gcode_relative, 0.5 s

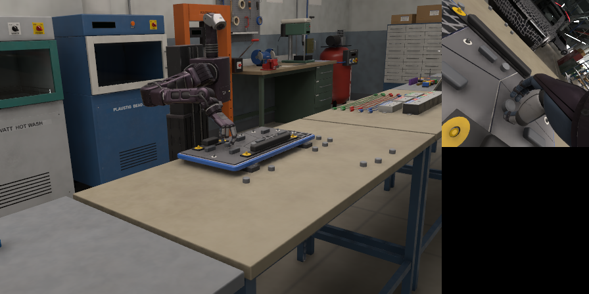R 356 -483 64, 0 0 -100, 97 -25 0, 29, tips 13 19 105, 20 60 105, 5 60 105, -8 35 54, -18 34 48. Base. Camera 1049 -1898 468, -44 86 -26, 89 45 -3

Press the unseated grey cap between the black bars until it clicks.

G91 G1 X-0.3 Y-0.3 Z8.4 A0.0 B0.0 C0.0 S9.7
M100 (thumb) 0.2 10.0 0.0
M100 (index) 0.1 -9.8 0.0
M100 (middle) 0.0 -9.0 0.0
M100 (ring) 0.0 -1.0 0.4
M100 (little) -0.2 -1.0 2.0
